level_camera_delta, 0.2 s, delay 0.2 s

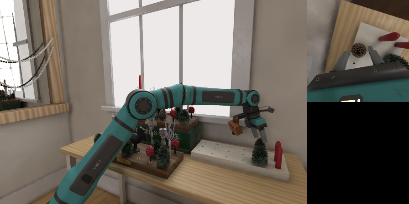R 551 327 836, 34 94 0, 0 0 -100, 61. Camera 445, 0 15 99, 100 2 0

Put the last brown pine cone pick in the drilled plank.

R500538500
